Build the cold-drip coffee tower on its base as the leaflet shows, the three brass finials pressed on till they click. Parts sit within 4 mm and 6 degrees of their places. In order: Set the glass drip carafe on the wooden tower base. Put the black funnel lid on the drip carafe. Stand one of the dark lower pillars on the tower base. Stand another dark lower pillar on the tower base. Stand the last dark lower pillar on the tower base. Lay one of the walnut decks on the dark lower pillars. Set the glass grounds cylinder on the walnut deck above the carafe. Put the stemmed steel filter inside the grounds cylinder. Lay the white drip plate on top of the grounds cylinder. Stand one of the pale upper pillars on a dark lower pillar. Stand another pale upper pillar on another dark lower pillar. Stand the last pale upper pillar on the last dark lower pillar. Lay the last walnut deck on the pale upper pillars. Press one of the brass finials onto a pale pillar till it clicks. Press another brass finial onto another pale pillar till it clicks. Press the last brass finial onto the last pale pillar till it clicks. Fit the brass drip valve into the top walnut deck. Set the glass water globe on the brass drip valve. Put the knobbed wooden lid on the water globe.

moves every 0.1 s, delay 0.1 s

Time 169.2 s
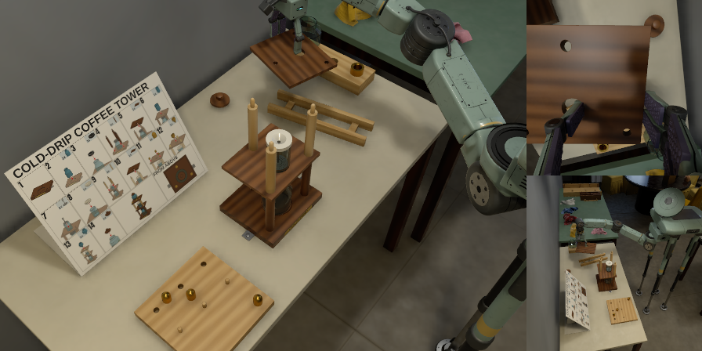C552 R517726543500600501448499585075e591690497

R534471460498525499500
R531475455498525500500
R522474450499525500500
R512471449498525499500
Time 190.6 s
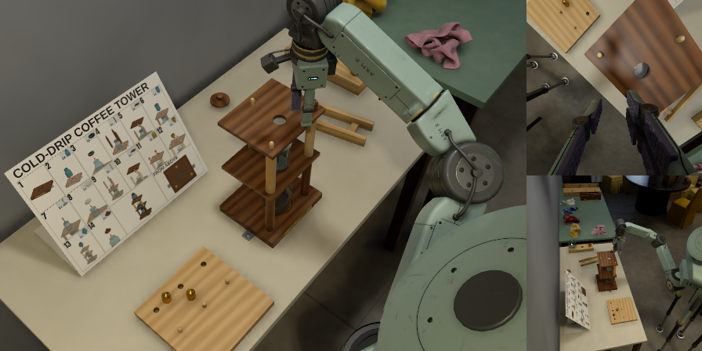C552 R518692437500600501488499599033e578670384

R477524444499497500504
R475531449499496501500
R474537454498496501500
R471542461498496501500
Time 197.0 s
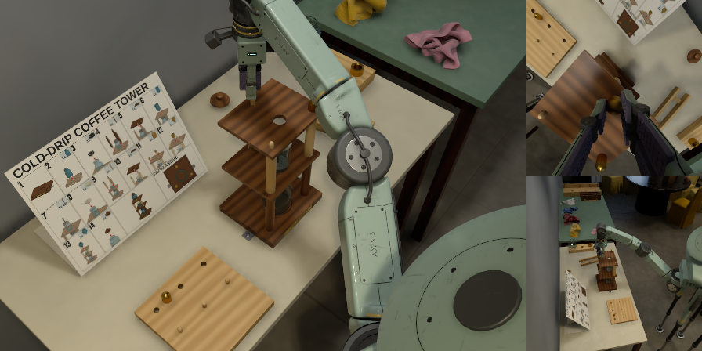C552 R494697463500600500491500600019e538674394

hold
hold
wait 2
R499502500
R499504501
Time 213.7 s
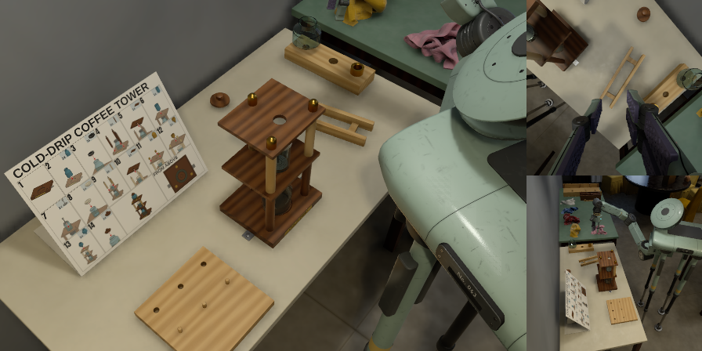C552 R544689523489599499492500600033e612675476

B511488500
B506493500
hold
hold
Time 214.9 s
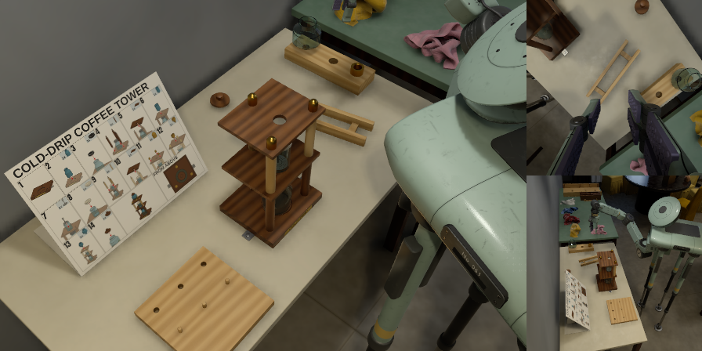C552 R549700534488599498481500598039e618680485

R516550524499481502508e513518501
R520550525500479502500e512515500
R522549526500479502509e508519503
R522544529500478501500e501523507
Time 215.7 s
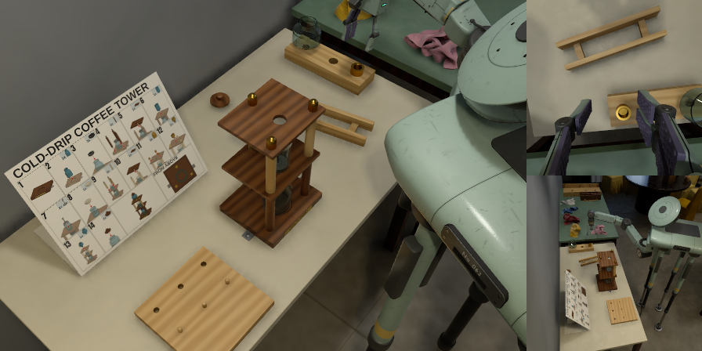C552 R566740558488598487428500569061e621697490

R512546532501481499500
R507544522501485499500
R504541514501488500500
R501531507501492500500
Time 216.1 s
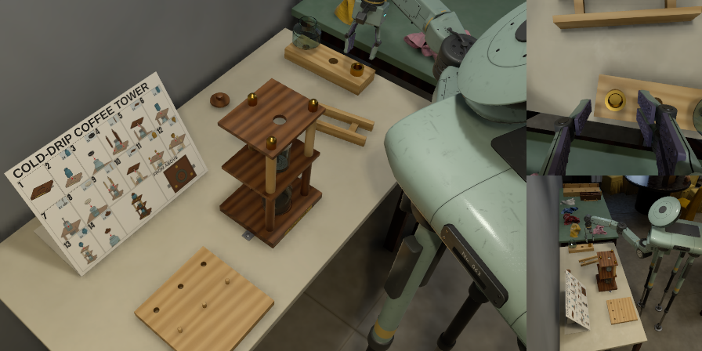C552 R571759570492598484413500549062e611707496

R501521503501495500500
R499509501
hold
hold
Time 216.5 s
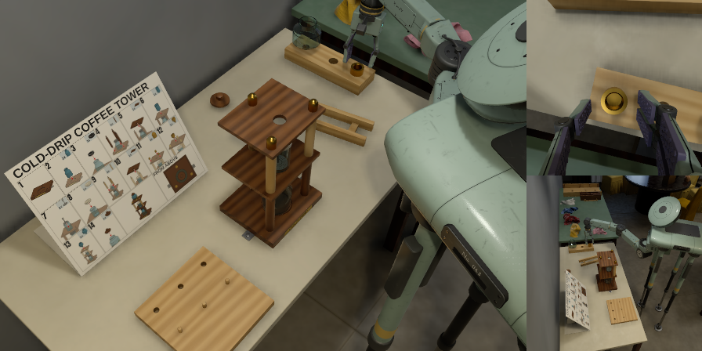C552 R571767571492598484410500543062e609712497

hold
R500506499500500500495
R500513498500500500489
R500516499
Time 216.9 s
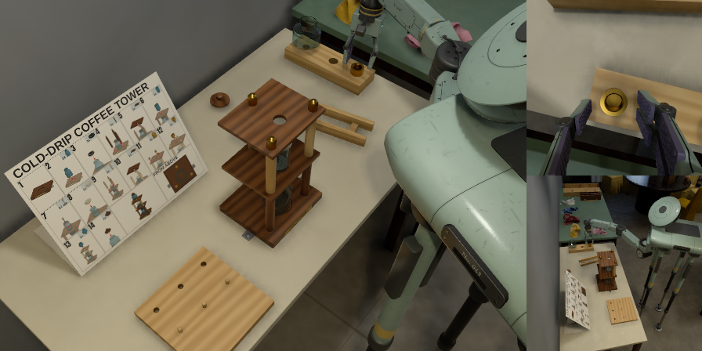C552 R571769571492598484410500543058e609712497

R500514500
R500509500
hold
hold
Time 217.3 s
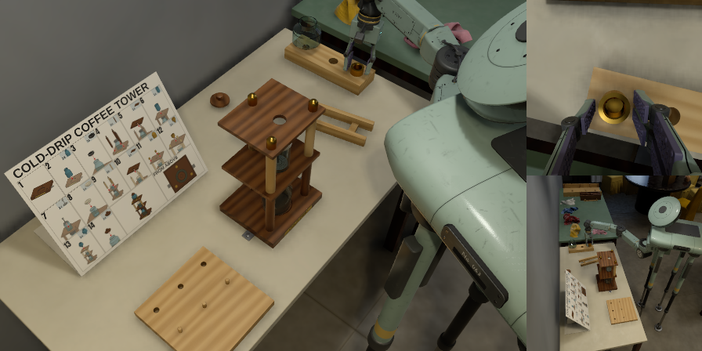C552 R571774571492598485410500543051e610715497

R500499500500500500476
hold
R500500500
hold
hold
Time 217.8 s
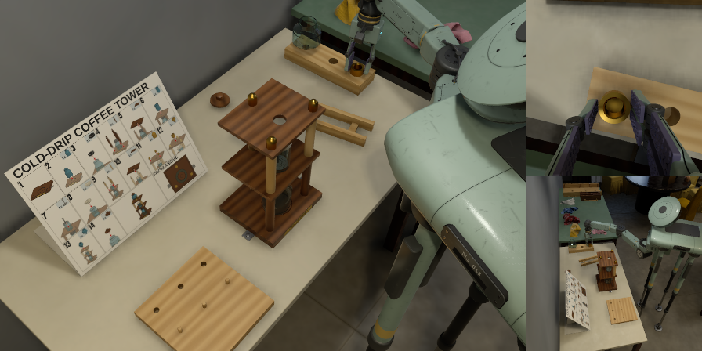C552 R571774571492599485410500543040e610715497

hold
hold
hold
hold
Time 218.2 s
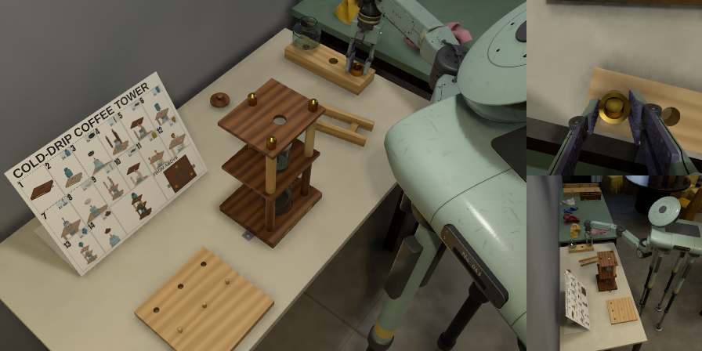C552 R571774571492599485410500543038e610715497

hold
R500491500
R500481500
R500474500
R499471499
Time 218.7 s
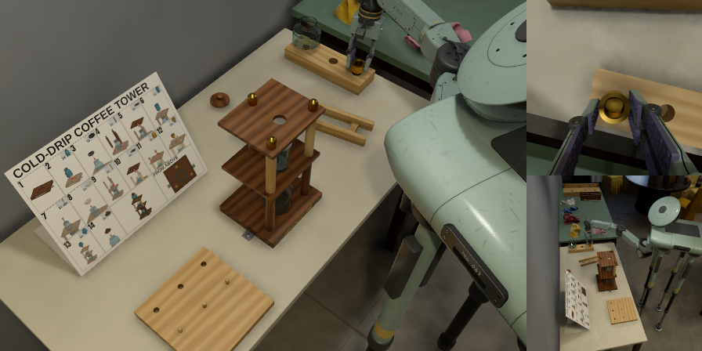C552 R571769571492598484410500543038e610713497

R497465495500503500500
R493461489500507500500
R488456477499511500500
R482455467499513500500
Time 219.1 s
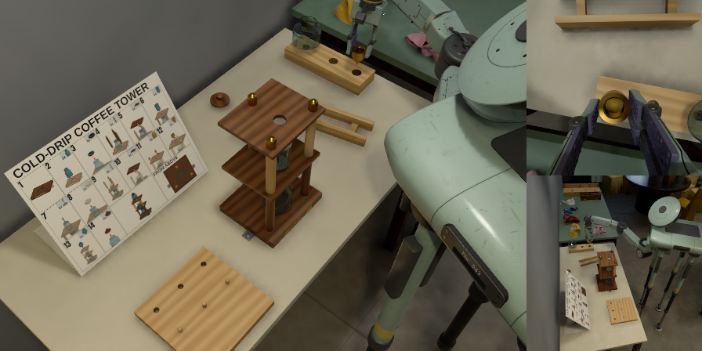C552 R569753567491599486413500549038e611706495

R479458460499515500500
R477461457499517500500
R476463455499518500500
R476464453499519500500
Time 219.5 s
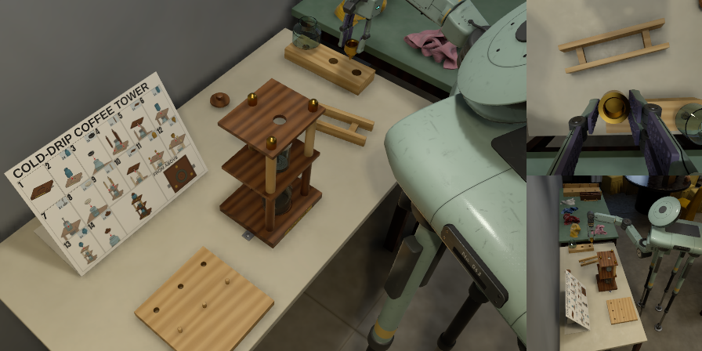C552 R559736550489599488427500568038e621697490

R477465453499519501500
R478465453499520501500
R480465453499521501500e509471482
R480464452499521500500
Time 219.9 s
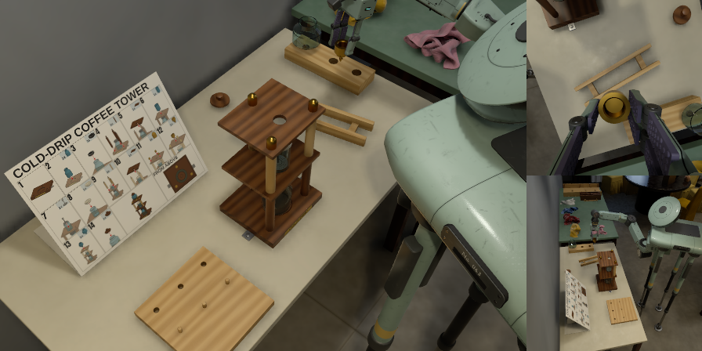C552 R550721530486599492449500586038e627687483

R480464452499521500500e503479487
R481464453499521501500e501487492
R482465452499521501500e499490495
R482466450499521500500e494490498
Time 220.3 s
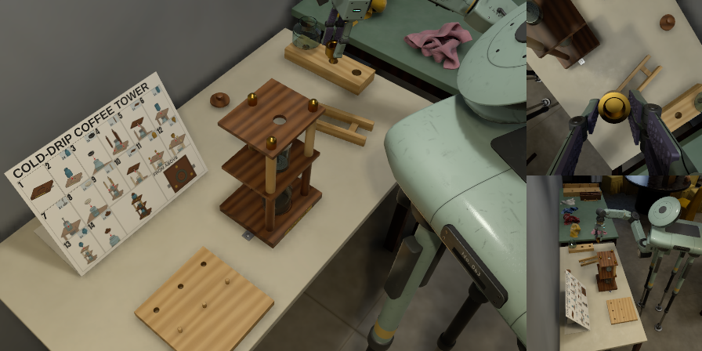C552 R541706510483599497479499598038e629677477

R479468448499521500500e490487498
R478472449499520500500e485487501
R476477447500519500500e479490506
R473483447500518501500e473492510
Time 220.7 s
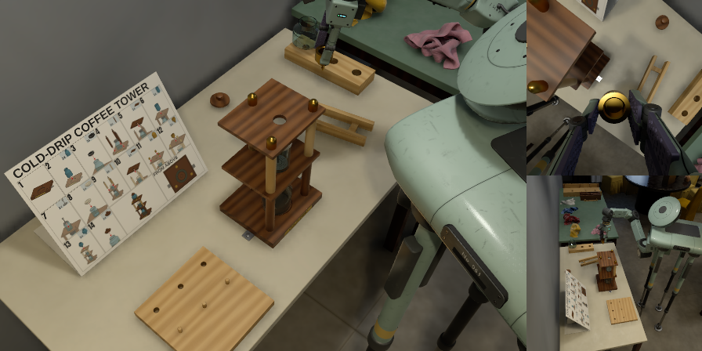C552 R533693488484599502509499600038e625671476

R470490447499517501500e466491511
R467495447499516500500e460490510
R467502451499514500500e455493511
R468506456500512501500e452499513
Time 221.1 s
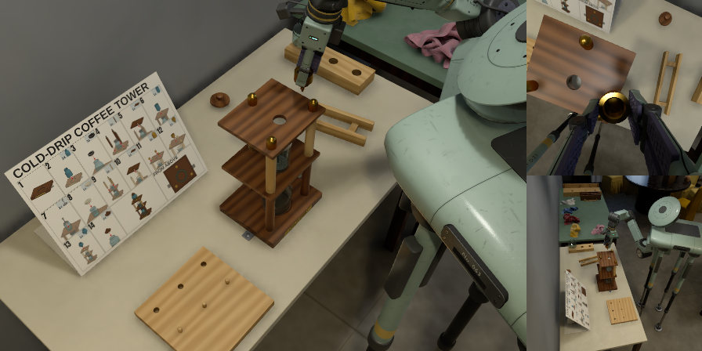C552 R519690465485599507534499594038e611667480

R474507467500509501500e458503512
R480506476499506501500e466504509
R490503488e482503505
R497501496e494502502
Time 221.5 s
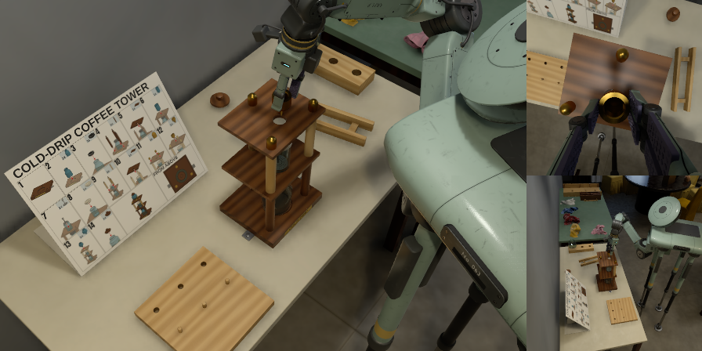C552 R509693452485599509544499590038e593667485

hold
R500499500500500500500
R500500500
R500501500
R500503501
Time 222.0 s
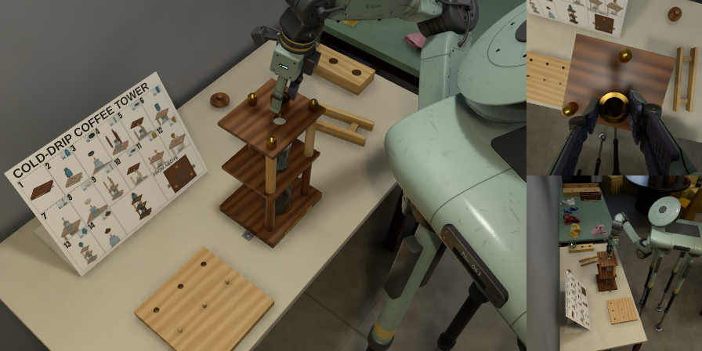C552 R509693451485598508545499589038e592667485

R500504500
R500505500
R500505500
R501505500
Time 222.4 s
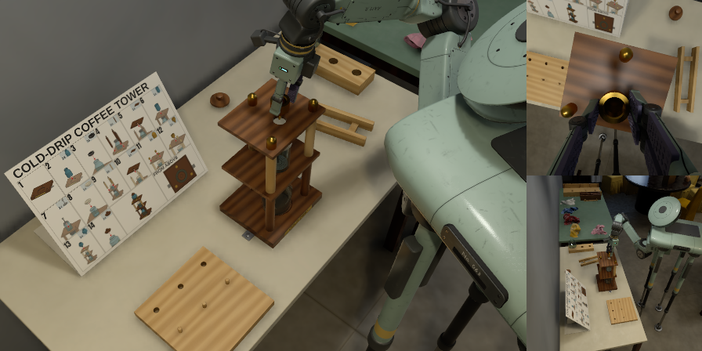C552 R509695451485598508545499590038e592668486

R501504500
R500504500
R500505500
R500505500
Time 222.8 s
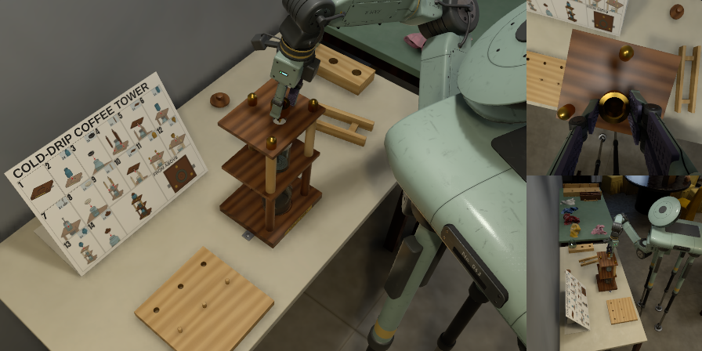C552 R509697451485598508545499590038e593669486

R500505500
R500505500
R500505500
R500505500
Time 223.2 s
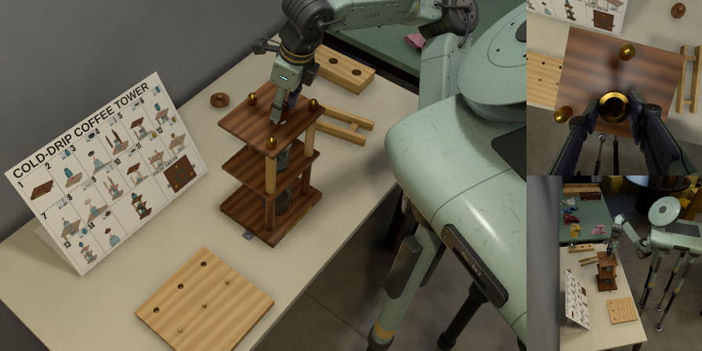C552 R509700451485598508545499590038e593670487

R500505500
R500505500
R500505500
R500505500500500500513
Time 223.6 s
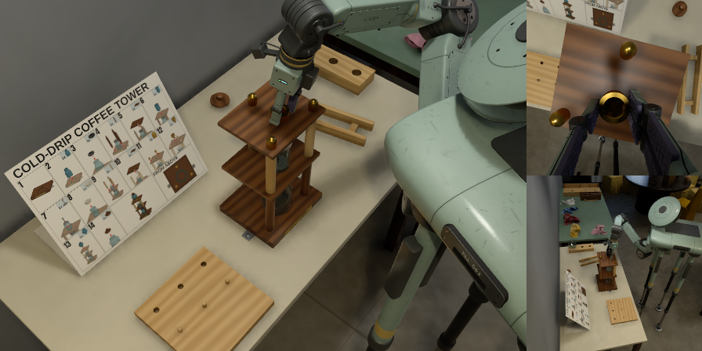C552 R509702452485599508545499589038e593671487

hold
hold
hold
hold
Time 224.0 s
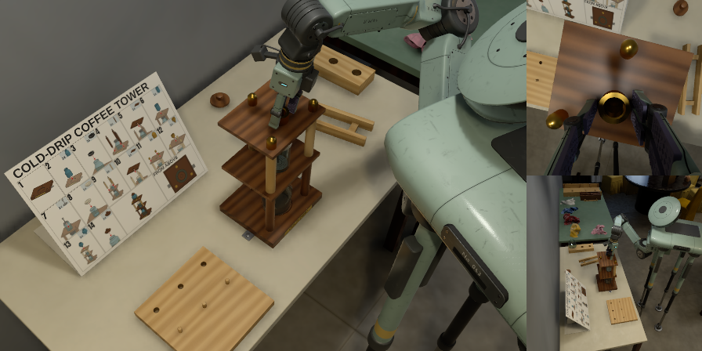C552 R509703452485599508545499589051e594671487

hold
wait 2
R500489500
R500477501
R500469506500501500500
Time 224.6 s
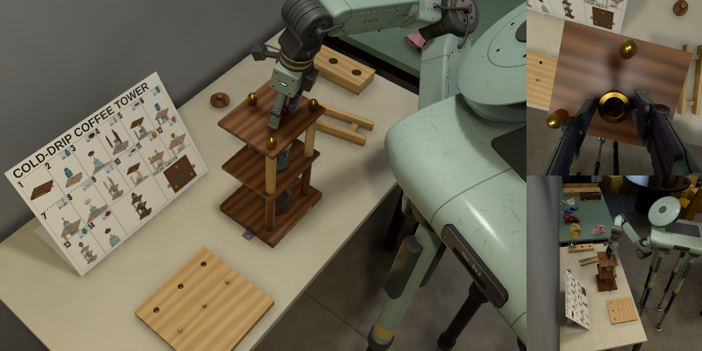C552 R509702452485599508545499589051e593671487

R500470516500503500500
R500477534501504501500
R500485551501505502505e508508504
R503496560501507502500e512514507
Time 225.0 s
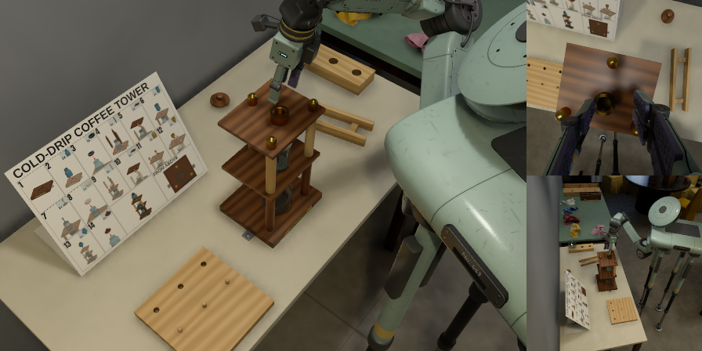C552 R509689459484598509548499588051e594667485

R506506563501508501509e515516507
R510513565502509501500
R512517564502509502512
R513520560502509502500
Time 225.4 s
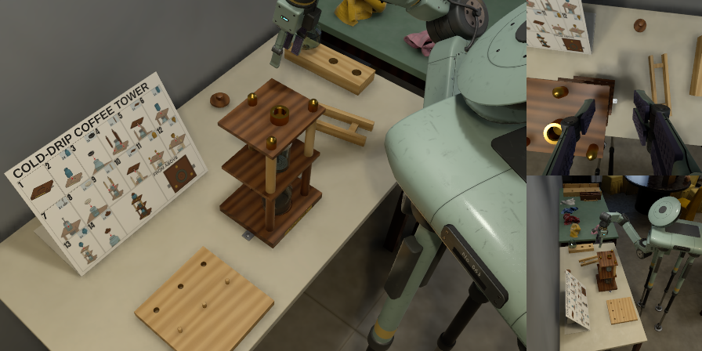C552 R511691486484598512558500582052e600674488

R515524561502510502510
R516525558503510502500
R517527558503510502504
R516527556502510502500
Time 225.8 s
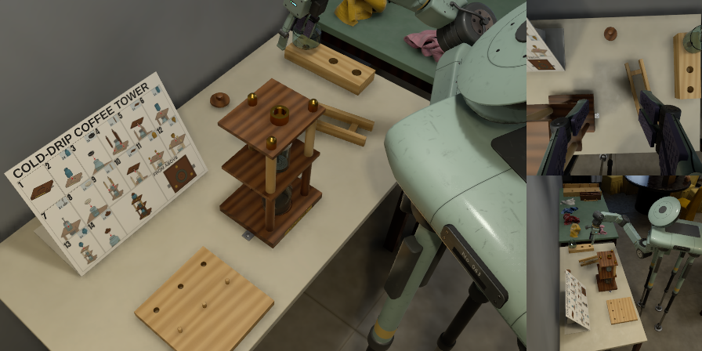C552 R518700512483597516569500573067e608682490

R516529558502511502505
R515530558503511502500
R514531557503511502505e502520506
R512531556503510501500
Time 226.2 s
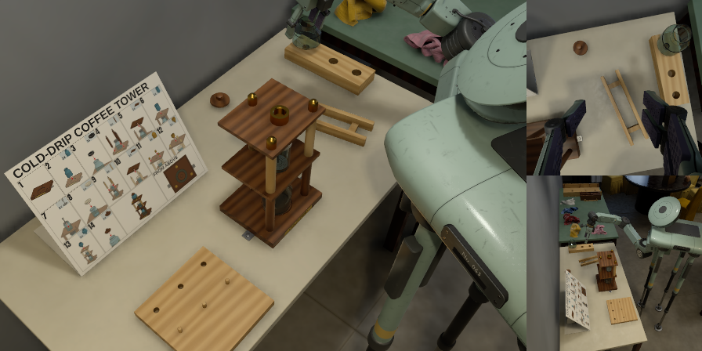C552 R525712537483596521579500561075e612690492

R511531556503509501500
R510531556503509501500
R508532556503509501500
R506532556503509501500
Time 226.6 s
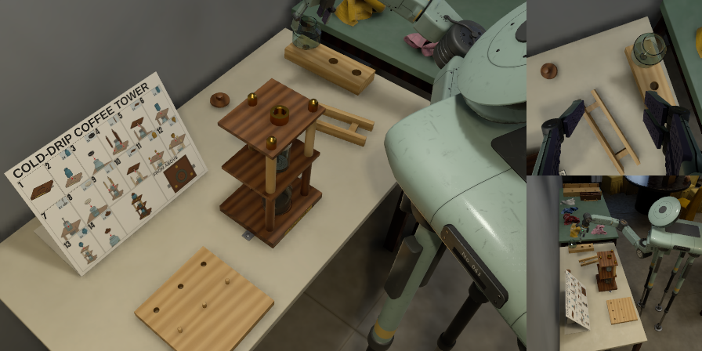C552 R531726561485596526587500550079e609697495

R504532557503508501500
R503531556503507501500
R501529551503507501500
R500524541503505501500
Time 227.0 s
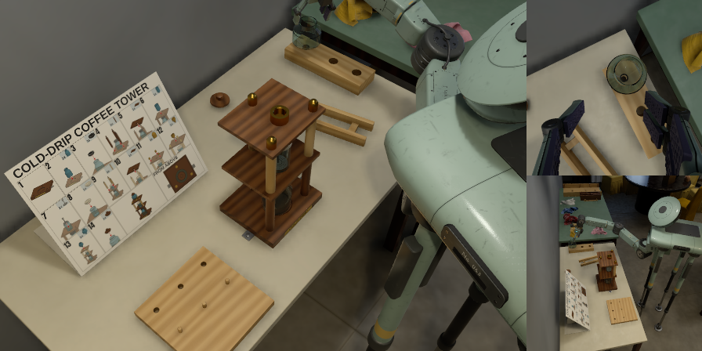C552 R534740586487595529592500539079e596703499

R499517530502503500500
R498508516
hold
hold
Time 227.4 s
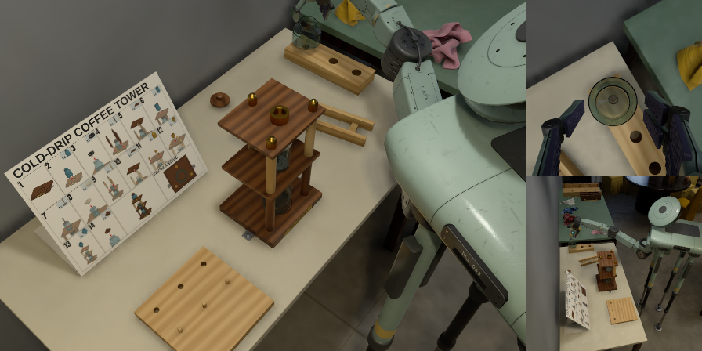C552 R534748599489594531594500534079e581706500

hold
hold
hold
hold
